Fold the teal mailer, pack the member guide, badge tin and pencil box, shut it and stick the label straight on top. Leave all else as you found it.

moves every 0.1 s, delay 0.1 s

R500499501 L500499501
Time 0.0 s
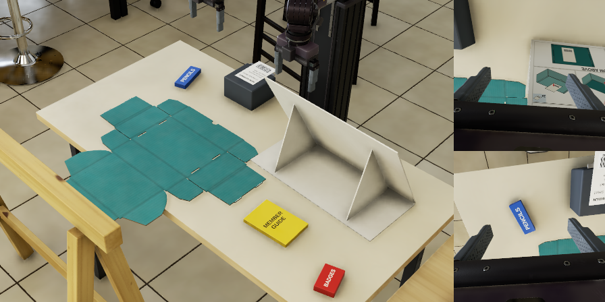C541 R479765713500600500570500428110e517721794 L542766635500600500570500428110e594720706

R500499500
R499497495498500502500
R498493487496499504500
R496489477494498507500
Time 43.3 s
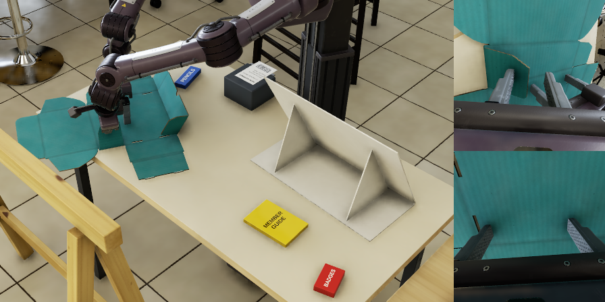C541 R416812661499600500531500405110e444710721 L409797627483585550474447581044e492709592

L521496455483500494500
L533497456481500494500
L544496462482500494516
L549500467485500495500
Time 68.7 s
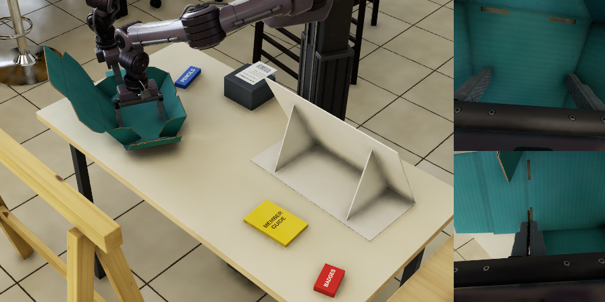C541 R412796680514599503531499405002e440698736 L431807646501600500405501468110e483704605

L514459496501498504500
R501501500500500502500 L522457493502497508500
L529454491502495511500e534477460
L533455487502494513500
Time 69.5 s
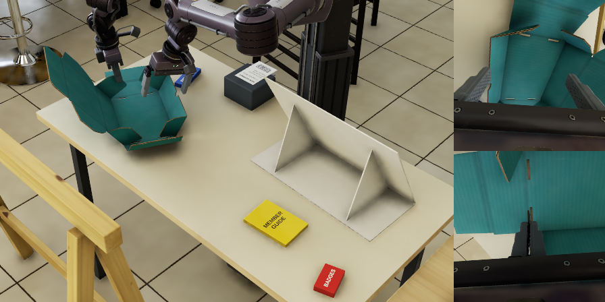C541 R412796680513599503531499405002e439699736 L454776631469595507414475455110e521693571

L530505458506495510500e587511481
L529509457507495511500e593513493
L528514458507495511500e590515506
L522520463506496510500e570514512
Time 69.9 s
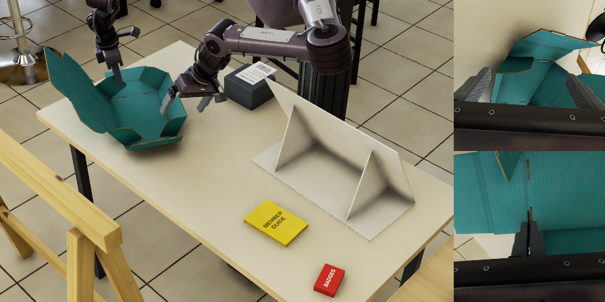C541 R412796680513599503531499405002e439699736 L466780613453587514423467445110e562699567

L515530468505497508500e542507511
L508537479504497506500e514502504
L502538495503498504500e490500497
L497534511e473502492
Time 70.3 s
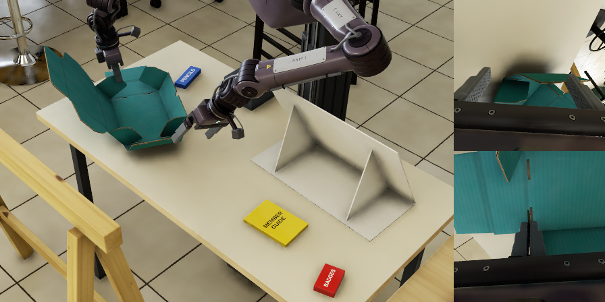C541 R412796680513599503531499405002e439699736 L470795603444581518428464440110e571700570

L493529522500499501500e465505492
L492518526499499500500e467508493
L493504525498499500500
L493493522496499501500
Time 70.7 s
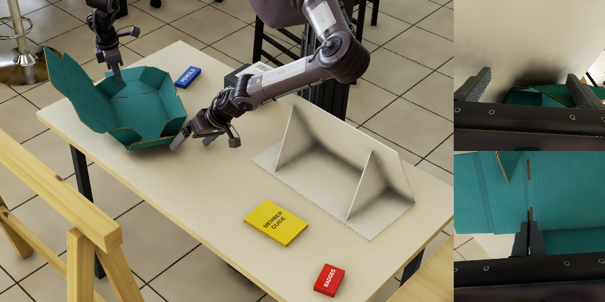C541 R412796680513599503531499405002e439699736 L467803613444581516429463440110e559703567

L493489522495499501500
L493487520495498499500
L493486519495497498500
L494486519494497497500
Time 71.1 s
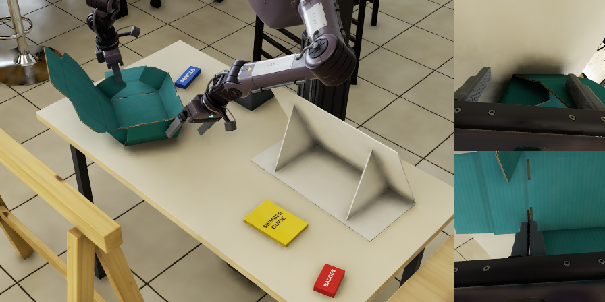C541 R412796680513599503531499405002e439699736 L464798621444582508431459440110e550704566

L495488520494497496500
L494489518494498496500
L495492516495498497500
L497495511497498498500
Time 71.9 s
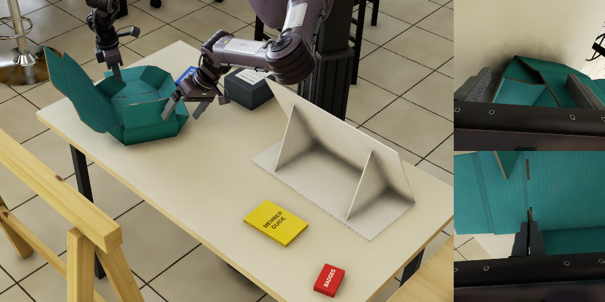C541 R411796680512599504531500405002e439699736 L461793630449586498431458441110e531705568

hold
L500499502
L500499503
hold
hold
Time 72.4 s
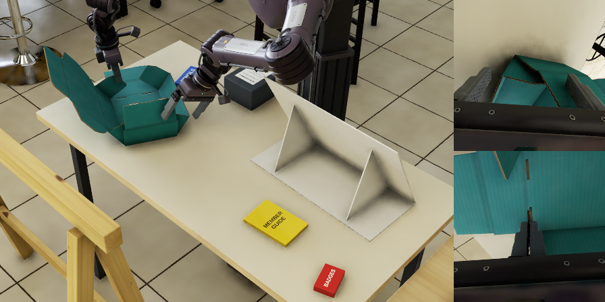C541 R411796680512599503531499405002e439699736 L461793630449586498431458441110e531705568

hold
R503502502499500505500 L500499502
R505505503497500510500 L500499502499500500500
R509508505495499516500 L499499504498500500500
R511510505493499520500 L499499505498500500500
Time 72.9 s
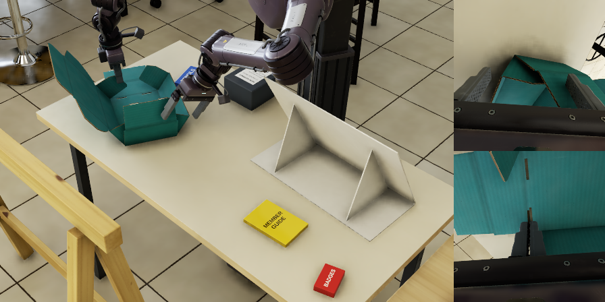C541 R413797681501600501531500405002e438698745 L461793630449586497432457441110e529705569

R511511504493500519500 L499499505498499500500
R510512503494500516500e501506515 L499500504498499499500
R508512502495500514500e500506510 L499500504498500499500
R507513502495500512500e501512510 L499500503498500500493
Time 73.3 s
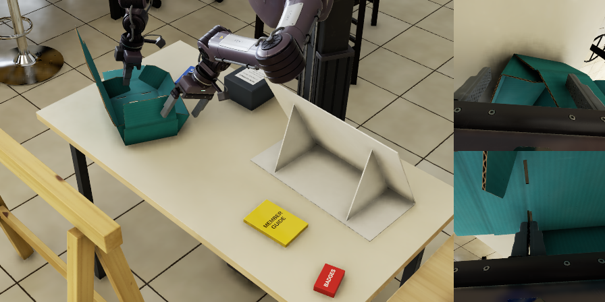C541 R416801682475596492531500405002e439699753 L460793632450586494432456441110e525705570

R506514502496500511500e502522511 L498500502497499502500
R506514503496499510500e504524512 L496499502495500503484
R505513503497499507500e503519511 L495499500494500504500
R505511503499500503500e502514506 L493499499493500506473
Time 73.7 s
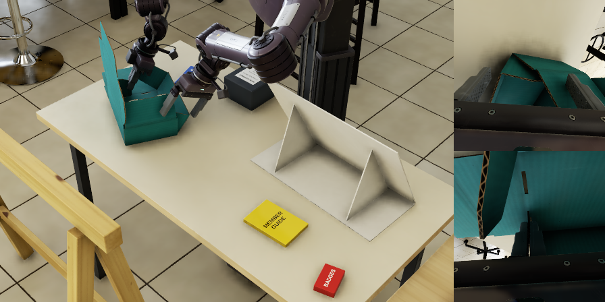C541 R418805682454587484531499405002e440707759 L459793633447584489434450444108e519706572

R505511503500500501500 L494500499492500506500
R505511503500499499500 L493499499492501506487
L492498499493501507500
L494498498493500507491
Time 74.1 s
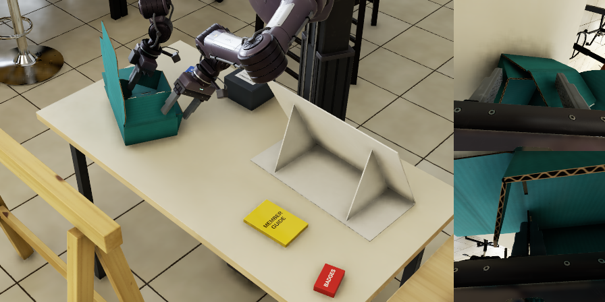C541 R418805682451585483530499405002e440709760 L456793632439577480439438450074e515708575

L494498498494500505500
L496499500496500503500
hold
hold
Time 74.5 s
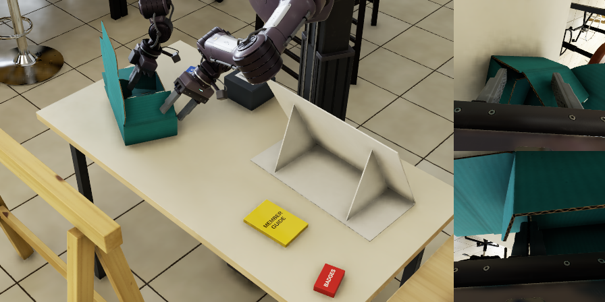C541 R418805682450585483530499405002e440709760 L454792631434571474443431455065e513710576

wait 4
R505510503 L498499501
hold
L497499501
R505510503501499499500 L497499502
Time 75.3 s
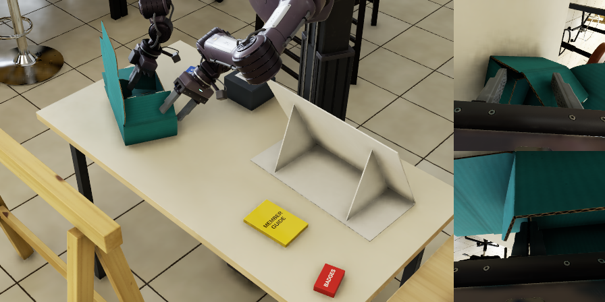C541 R418805682450585483530499405002e440709760 L454792631434571474444431455065e513710576

R505510503500499500500 L497499502
R505510503499499503500e503512506
R504510503498499506500e504515509
R504510502497499509500e503512507 L498499502
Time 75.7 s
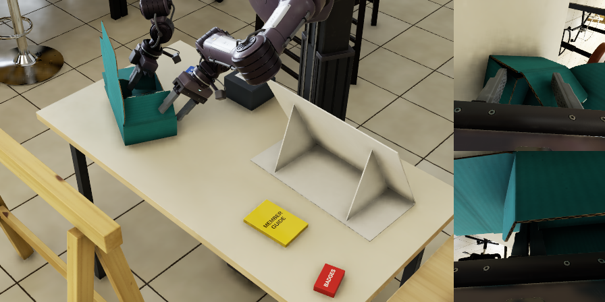C541 R418805682447583482530499405002e441711762 L453792631434571474444431455065e512710576

R504510502496499511500
R504509502496499511500e501504501
R504509502497499509500e500503499
R504509502497499507500e499500496
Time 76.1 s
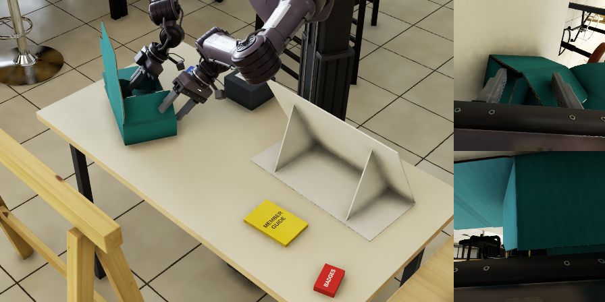C541 R418805682432570478531499405003e442713764 L453792631434571474444431455065e512711576

R504508502498499504500e498497493
R504508502498499504500 L499500501
L500500501500499500500
hold
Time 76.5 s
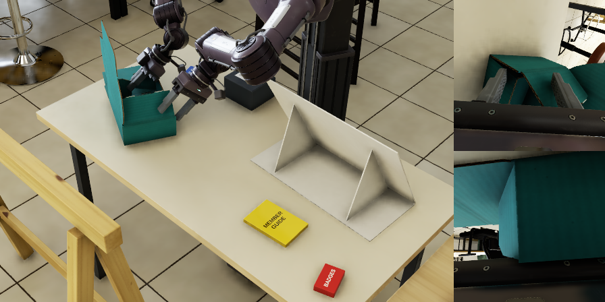C541 R418805682430567478530499405002e442714764 L453792631434571474444431455065e512711576

hold
L500499501499505500500e491472500
L500499500498511499497
L500499498497515497500e495449500
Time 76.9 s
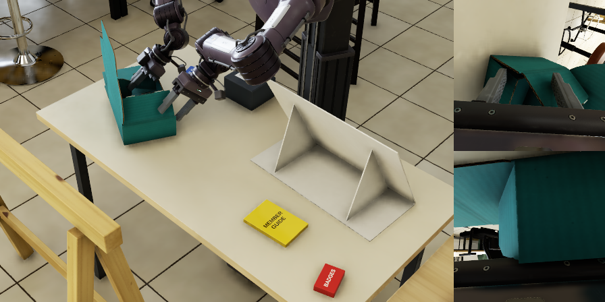C541 R418805682430567477530499405002e442713764 L453792631433570476442430458065e509701577

L501500497497518497500e509461496
L502500495497520497500e532482485
L502498495497524497500e550504478
L501498495496528498500e554509480
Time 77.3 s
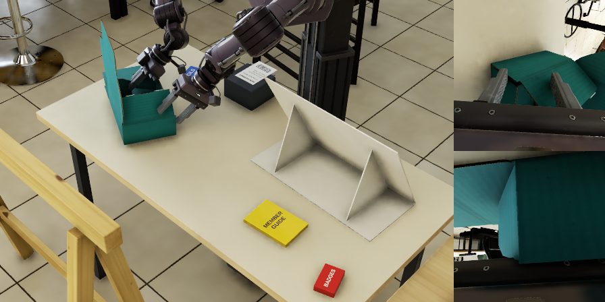C541 R418805682430567477530499405002e442713765 L453792629432573492429432480062e522692571

L499498496494529499500e545509487
L497499497493529499500e536510492
L497500498493528499500e530511495
L496499498493528500500e522509497
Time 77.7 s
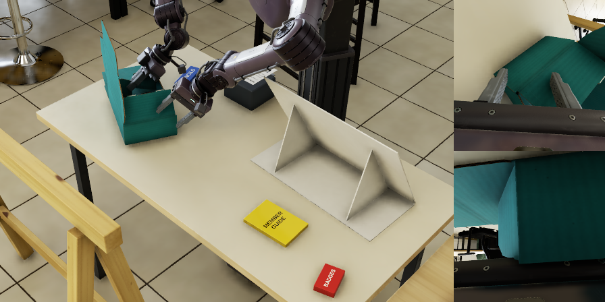C541 R418805682430567476531499405002e442713765 L452792626435575515427433517062e539697567

Re498497488 L496499499494528501500e512507499
Re497495488 L495500500495527501500e502505500
L492501503496526501500e494506501
L489501507497525502500e486507502
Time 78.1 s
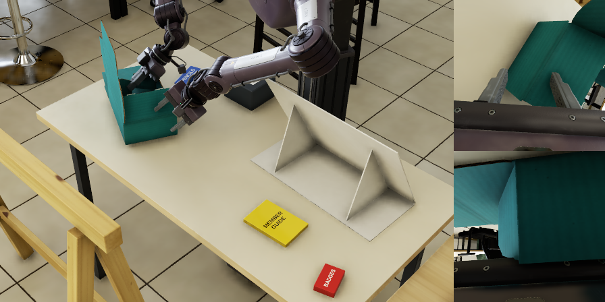C541 R418805682430567477531499405002e442713765 L451791625443576532440435547062e543699566

L488501508498525503500e481503502
L488501508498524503500e473499503
L487502509497519503500
L486503511496513503500
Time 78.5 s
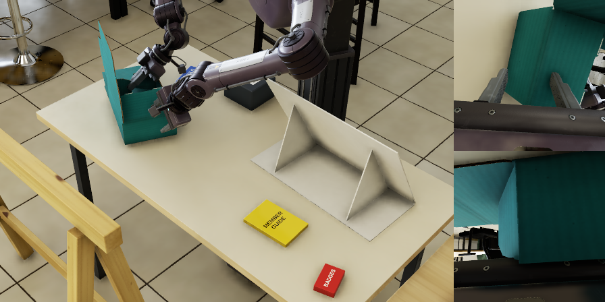C541 R418805683430567477530499405002e442714765 L445792627457575550467435569061e534700567

L484506513493505504500
L483508514490498505500
L484510511484494503500
L485511506478494501500
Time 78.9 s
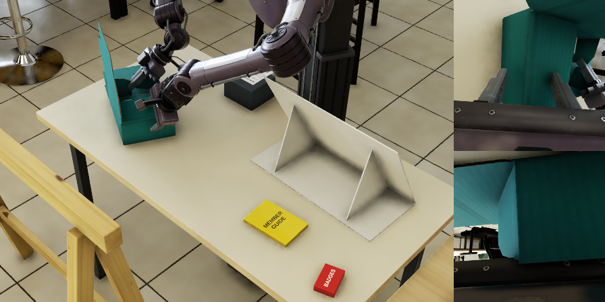C541 R418805683429567478529499404002e442715765 L439795631455578543475442578062e524700570

L487511503475496499500
L489510501475497498500
L491509498476497498500
L494509496479498498500e462496525
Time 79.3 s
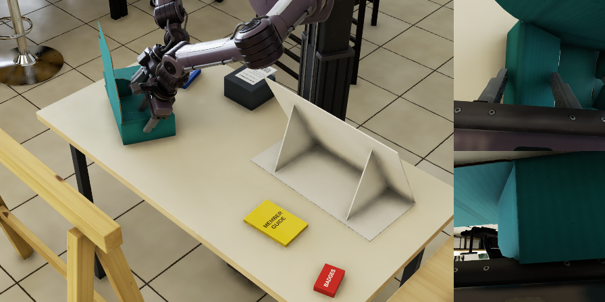C541 R418805683429567478530499404002e442714765 L434799632455588511471473592062e507698578

L496508495485499498500e472498520
L498509494490500498500e481500514
L500510493492500498500
L500509494493500499500
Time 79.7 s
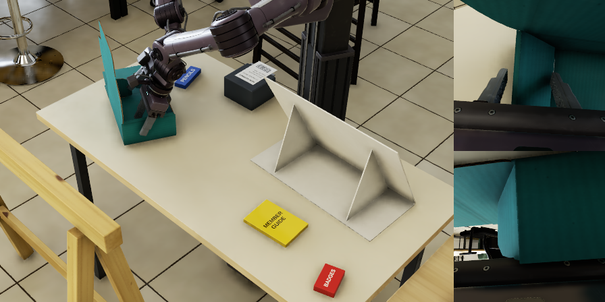C541 R418805682429567477530499405002e442714764 L432803630457590493469493595062e498698585

L500506495495499499500
L500504497497499499460
L500502499498500500460
L500500499499500500460
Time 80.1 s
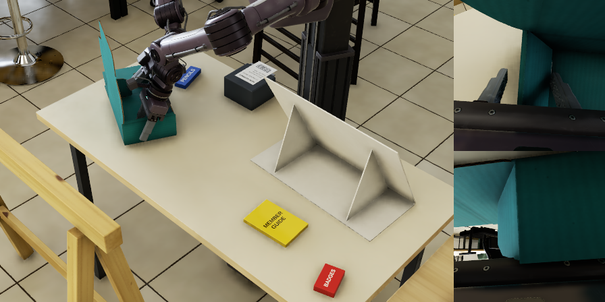C541 R418805682429567477530499405002e442714764 L432806628459590487469500595062e496699587

L500499500500500500500
L500499500500500500460
L501499500500500500467
L500499502
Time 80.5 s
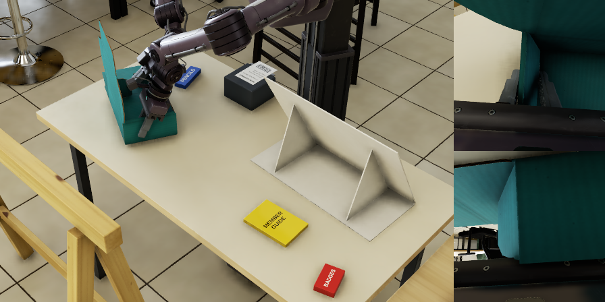C541 R418805682429567476531499405002e442713764 L432806627459590486469501595018e496699587

hold
hold
L500499505
L500498505
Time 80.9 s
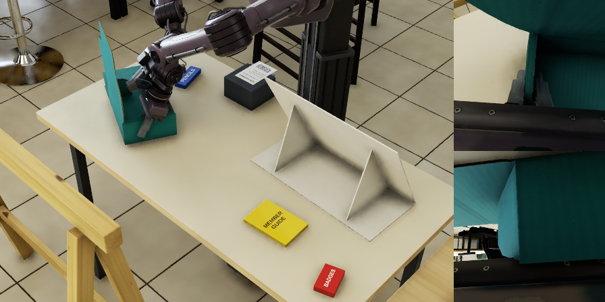C541 R418805682429567476531499405002e442713764 L432806626459590486468501595011e496699586

L501498504
hold
L500498504
L500498504
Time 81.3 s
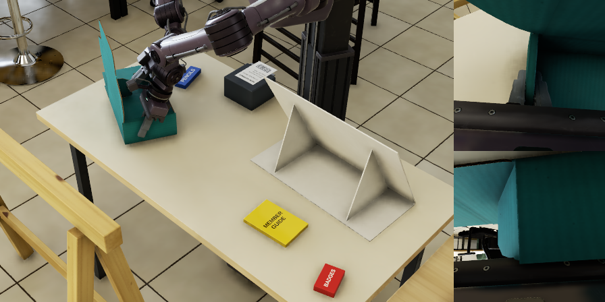C541 R418805683429567476531499405002e442713764 L432806626459590485468501595009e497699586

hold
hold
hold
hold
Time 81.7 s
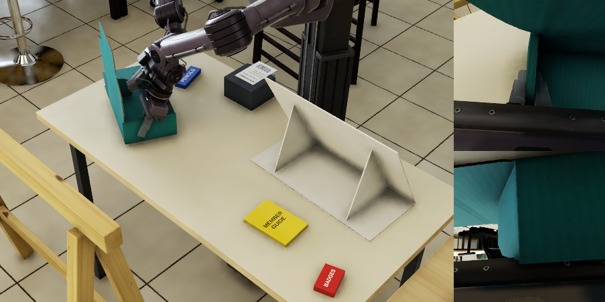C541 R418805683429567476531499405002e442713764 L432806626459590485468501595009e496698586

hold
R504509500500499502505 L500501504502501500505
L500503504
R504507501 L500506504
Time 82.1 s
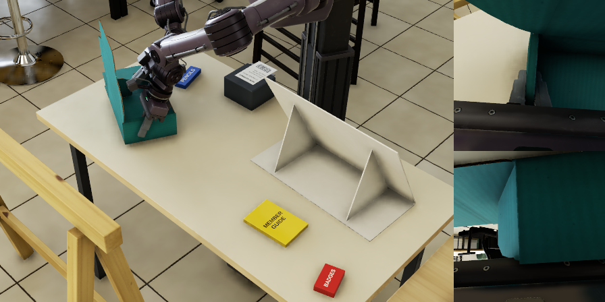C541 R418805682429567477531499405002e442713764 L432806626459590486468501595009e497699586

R503505501 L500509504
R503504500 L501513503500500500500
R503502500 L501518502
L502518502501500499505
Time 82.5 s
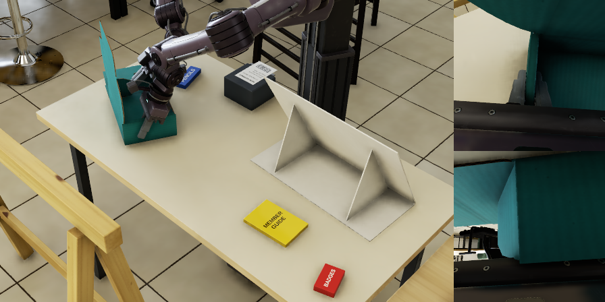C541 R418805683429567477530500405002e442714765 L432807626458589486469500595009e497700586

L502518502
R501502499 L502517502500500500500
hold
L501516502
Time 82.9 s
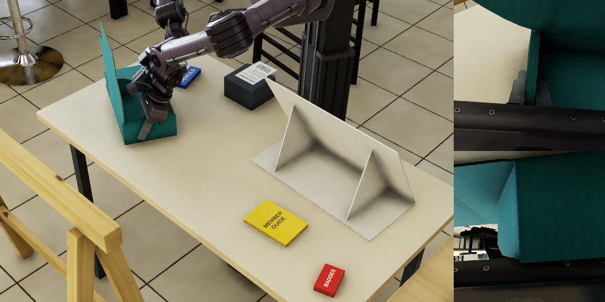C541 R418805683429567478530500405002e442714765 L432808626459590487469500595009e496700587

hold
hold
hold
R501502499 L500516502
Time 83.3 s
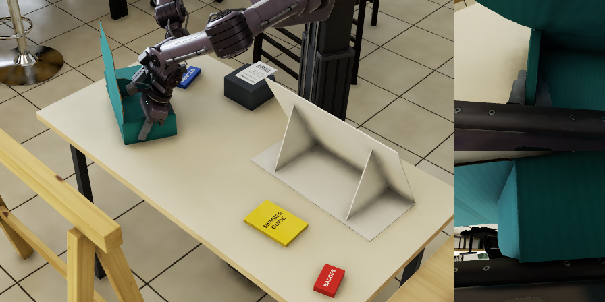C541 R418804683429567478530500405002e442714765 L432809626460591487469500595009e496701587

R501501499 L500518502
L500519502
R501501499 L500520501
L500520501
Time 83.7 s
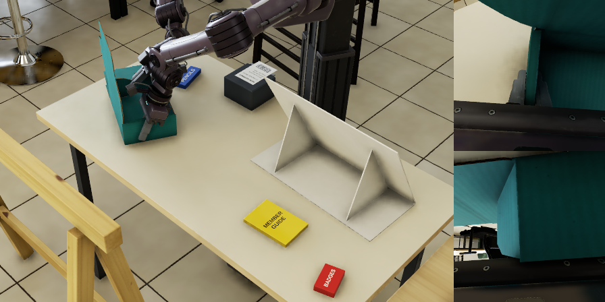C541 R418804683429567477530500405003e442714765 L433809626461591487469500595009e496701587

hold
hold
hold
R501501499499498501507 L500519501499500504507
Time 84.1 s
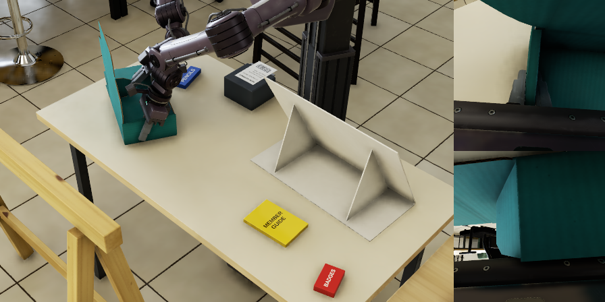C541 R418804683429567477530500405002e442714765 L433809626461591487469500595009e496701587

R501500499
hold
R501499498
hold
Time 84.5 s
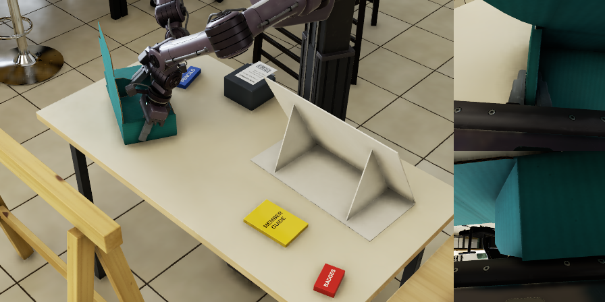C541 R418804683429567477531499405003e442713765 L433809626462592488469500595009e496701587

R501500499499499501500 L499518501
R501500499
hold
hold
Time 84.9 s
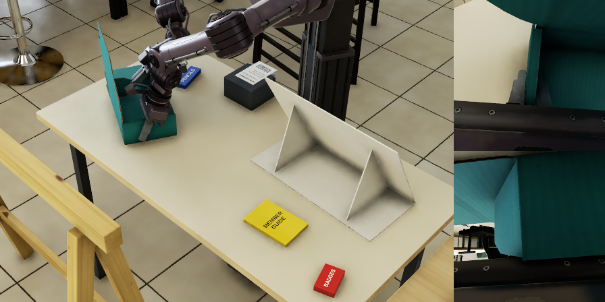C541 R418804683429566477531499405003e442713765 L433809626462592488469500595009e496701587

hold
hold
R500500499500499499500
R500500499500500498500
R500500499501500498500
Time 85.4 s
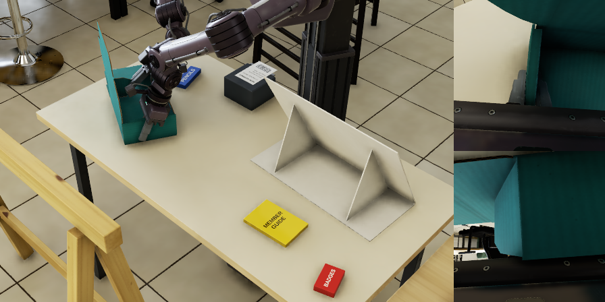C541 R418804683429567477531499405003e442713765 L433809626462592488469499595009e496701587

R500500499501500498500
R500501499500500498500
R500501499500499498500
hold
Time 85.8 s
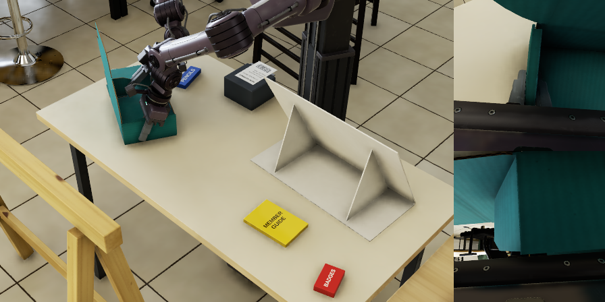C541 R418804683430568478530499405003e442715766 L433809626462592488469499595009e496701587

hold
hold
hold
hold
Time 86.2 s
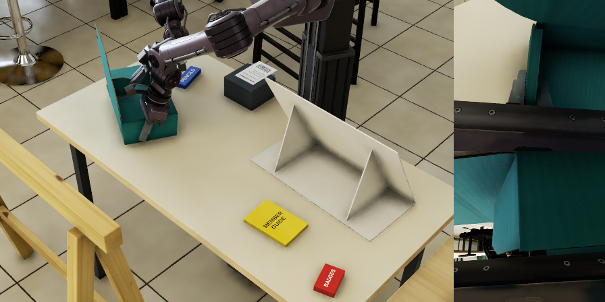C541 R418804683431569477530499405003e443714766 L433810627463592488469500595010e496701587

L499517500498500505505
L499518500
L499519500
hold
L499520499
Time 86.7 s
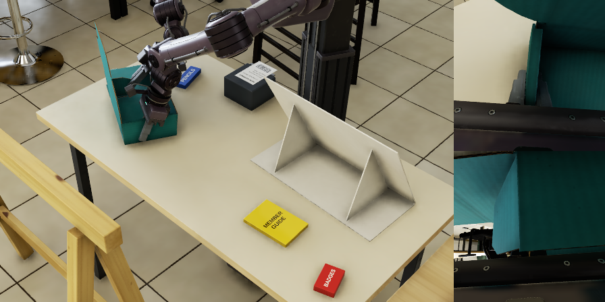C541 R418804683431569477530499405003e442714766 L433810627463592488469500595009e496701587

hold
hold
hold
hold
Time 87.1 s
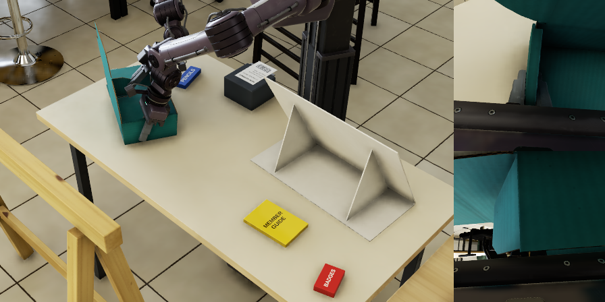C541 R418804683431568477530499405003e442714766 L433810627463592488469500595009e496701587

hold
hold
hold
hold
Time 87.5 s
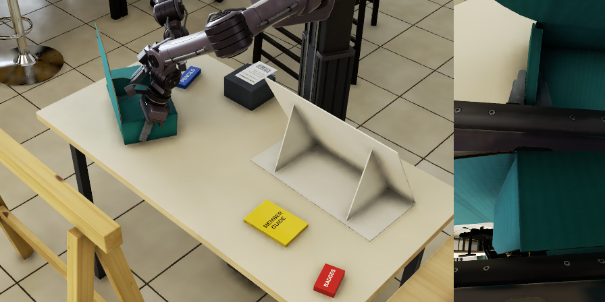C541 R418804683431568477530499405003e442714766 L433810627463592488469500595009e496701587

L499520499498500506509
hold
hold
L499521499
hold
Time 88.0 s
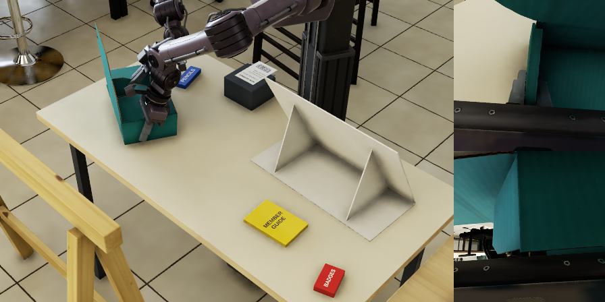C541 R418804683431568477530499405003e442714766 L433810627464593488469500595010e496701587

hold
hold
hold
hold
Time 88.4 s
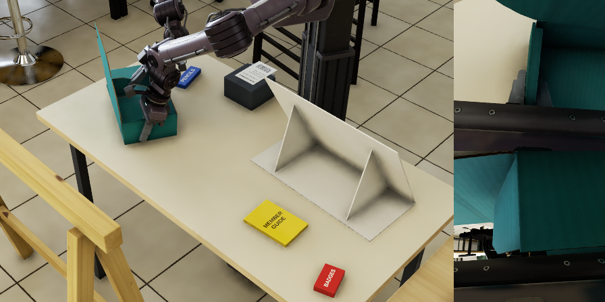C541 R418804683431568477530499405003e442714766 L433810627464593488469500595010e496701587

hold
hold
L498520499498500508508
hold
L498521499
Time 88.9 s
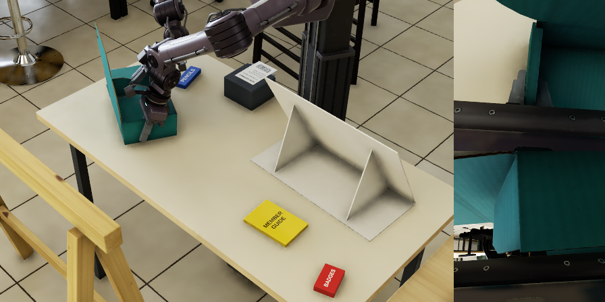C541 R418804683431568477530499405003e442714766 L433810627464593488469500595010e496701587

hold
L498522499
hold
hold
hold
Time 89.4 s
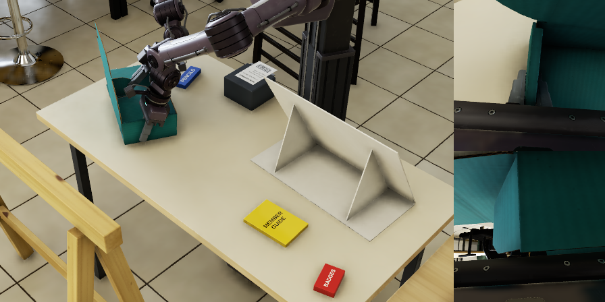C541 R418804683431568477530499405003e442714766 L433810627464593488469500595010e496701587

hold
R500501499500500499513 L498519499498500507505
L499517499498500506500
R500500500 L499512500498500505500
